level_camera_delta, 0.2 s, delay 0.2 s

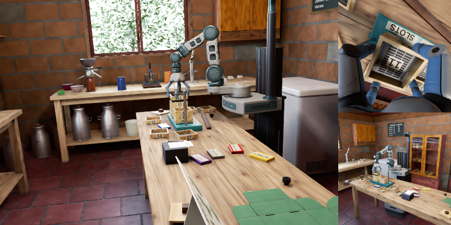R 45 369 2153, 0 100 0, -19 0 -98, 115, tips 0 -67 157, 67 0 158, 0 67 158, -67 0 158. Base. Camera 567, -1 22 97, 100 5 0

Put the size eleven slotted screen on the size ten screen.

R499510500500501501486t500515499i475500499m500475499r525500499 B500500500
